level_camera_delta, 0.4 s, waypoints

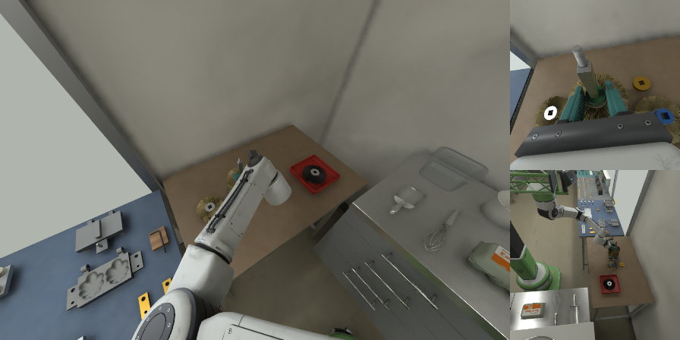R -54 516 412, -48 57 67, 81 0 59, 39. Base. Head -31 50. Camera 649, 0 77 64, 100 0 0

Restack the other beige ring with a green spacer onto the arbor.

R499500500500500500517 B500500500
